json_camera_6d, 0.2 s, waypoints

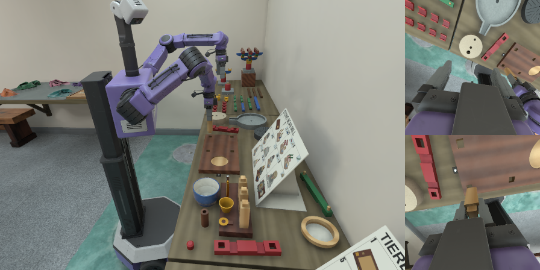R 40 -102 1234, 4 89 46, -10 46 -88, 29. L 117 -392 1383, 4 88 48, 14 47 -87, 94. Base. Camera 1434, -4 -88 -47
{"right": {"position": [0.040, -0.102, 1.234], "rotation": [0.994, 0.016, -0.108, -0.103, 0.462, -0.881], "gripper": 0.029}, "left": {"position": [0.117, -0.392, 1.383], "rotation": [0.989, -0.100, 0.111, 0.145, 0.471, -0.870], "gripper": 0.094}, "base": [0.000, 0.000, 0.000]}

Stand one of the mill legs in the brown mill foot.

{"right": {"position": [0.041, -0.090, 1.250], "rotation": [0.994, 0.014, -0.109, -0.103, 0.471, -0.876], "gripper": 0.000}, "left": {"position": [0.118, -0.392, 1.382], "rotation": [0.989, -0.100, 0.111, 0.145, 0.471, -0.870], "gripper": 0.094}, "base": [0.000, 0.000, 0.000]}
